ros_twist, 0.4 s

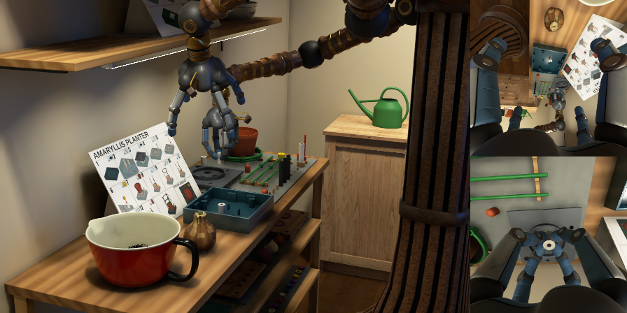R 670 61 119, 0 0 -100, 64 77 0, 17, tips 0 -18 178, 19 0 178, 0 19 179, -17 0 179. L 405 560 399, 13 -37 -92, 46 85 -28, 195, tips 0 110 179, 110 0 179, 0 -110 179, -110 0 179. Base. Camera -483 1939 775, 48 -83 -29, -86 -50 0

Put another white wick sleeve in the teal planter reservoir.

right_twist: {linear: {x: -0.138, y: 0.186, z: 0.021}, angular: {x: 0.01, y: 0.01, z: 0.02}}
right_gripper: {position: 0.002}
right_thumb: {thumb_x: 0.000, thumb_y: 0.000, thumb_z: 0.000}
right_index: {index_x: 0.000, index_y: 0.000, index_z: 0.000}
right_middle: {middle_x: 0.000, middle_y: 0.000, middle_z: 0.000}
right_ring: {ring_x: 0.000, ring_y: 0.000, ring_z: 0.000}
left_twist: {linear: {x: 0.000, y: 0.000, z: 0.000}, angular: {x: 0.00, y: 0.00, z: 0.00}}
left_gripper: {position: 0.195}
left_thumb: {thumb_x: 0.000, thumb_y: 0.000, thumb_z: 0.000}
left_index: {index_x: 0.000, index_y: 0.000, index_z: 0.000}
left_middle: {middle_x: 0.000, middle_y: 0.000, middle_z: 0.000}
left_ring: {ring_x: 0.000, ring_y: 0.000, ring_z: 0.000}
cmd_vel: {linear: {x: 0.000, y: 0.000}, angular: {z: 0.000}}
